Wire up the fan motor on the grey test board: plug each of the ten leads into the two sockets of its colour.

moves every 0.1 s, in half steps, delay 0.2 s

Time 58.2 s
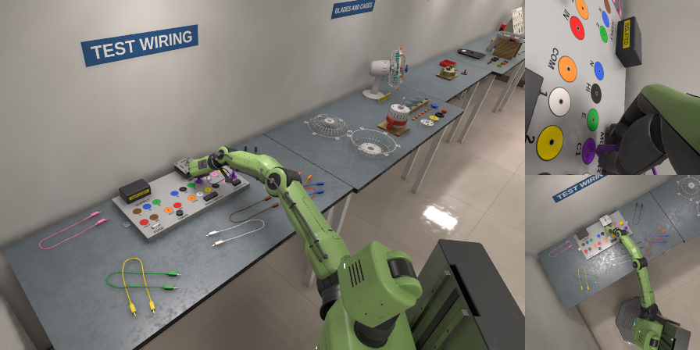C538 R451725536488579561402501480000t516536624i516558626m507545563r490543555e528669462

R502508500t501516495i503483493
Rt501518494i504480492
Rt502521492i504477490
Rt502524491i504475489
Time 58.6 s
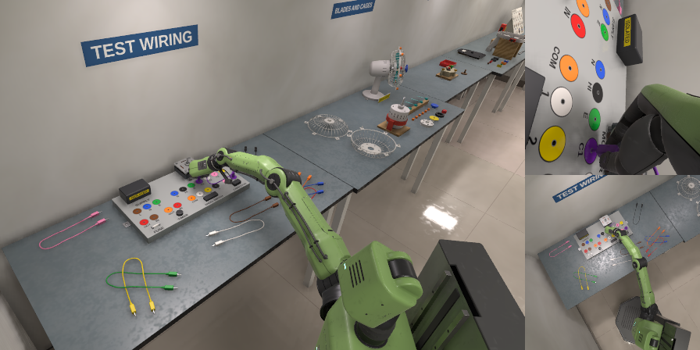C538 R451726536489579561402501481000t515537624i516558626m507545563r490543555e527669462

Rt503526489i502472487
Rt504527488i503471486
hold
hold
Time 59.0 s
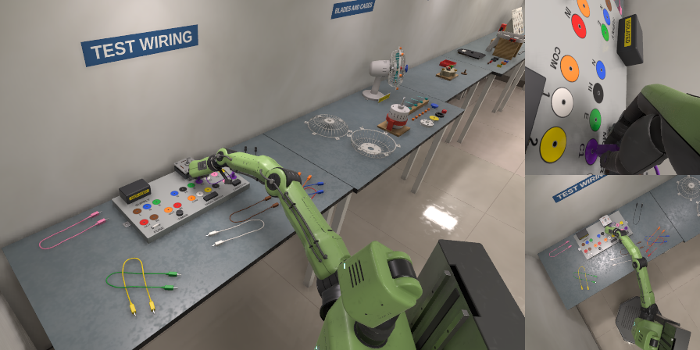C538 R451726536489579561402501481000t515537624i517558626m507545563r490543555e527669462

hold
R503502503500500502500
R506504501500502506500
R504504501500502506500
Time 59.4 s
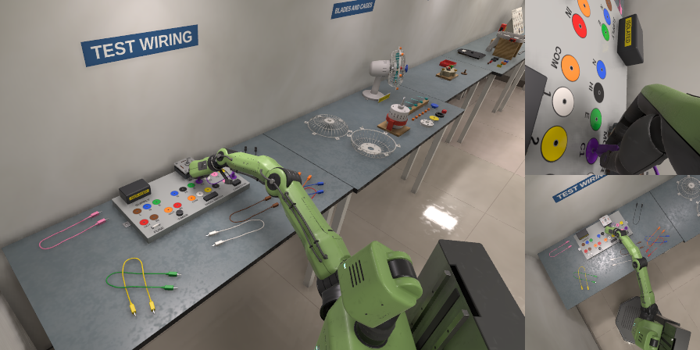C538 R451726536489579561402501481000t515537624i516558626m507545563r490543555e528669462

R504506501501502504500
R504512501501502502500
R503516503501504502500
R503520503
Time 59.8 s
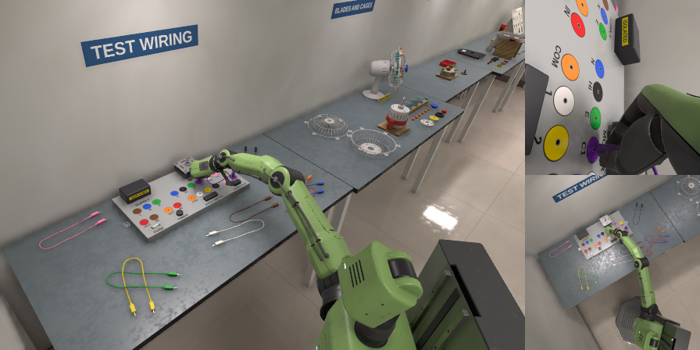C538 R452727536486578561402497482000t516537624i516558626m507545563r490543555e530669463

R503522503500504500500
R505522503
R507522504499502498500
R510522502497500497500
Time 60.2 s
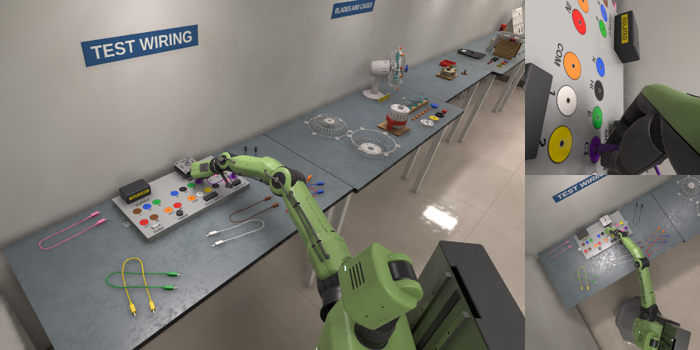C538 R452728536486577563401495484000t515538624i516558626m507545563r490543555e531669464

R508522502497498497500t505525489i506471486
R506522501
R504522501499500498500
R504522501
